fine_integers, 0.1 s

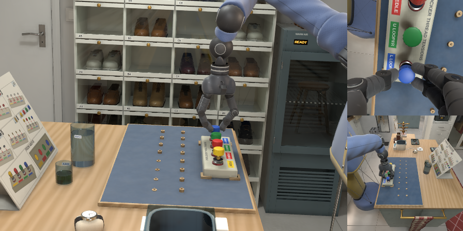R 527 -251 98, 0 0 -100, 99 13 0, 21, tips 0 -23 176, 15 20 177, -15 23 178. Camera 563 1376 610, 6 -96 -29, -100 -8 4
52694,-25103,9771,-20707,-23582,43,2149,0,-2253,17607,1517,2031,17737,-1517,2260,17792

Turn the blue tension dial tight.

52807,-25232,9730,-20412,-23871,163,2254,0,-2453,17608,1517,2131,17737,-1517,2360,17792
